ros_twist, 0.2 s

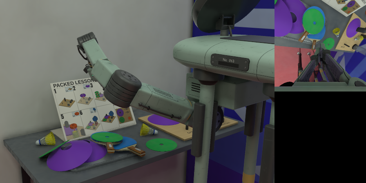R 606 162 270, -3 -39 -92, 29 -88 36, 0. Base. Camera -532 885 643, 77 -59 -26, -61 -80 0

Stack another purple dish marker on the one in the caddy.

twist: {linear: {x: 0.016, y: 0.141, z: -0.014}, angular: {x: 0.15, y: 0.32, z: 0.95}}
gripper: {position: 0.000}
cmd_vel: {linear: {x: 0.000, y: 0.000}, angular: {z: 0.00}}
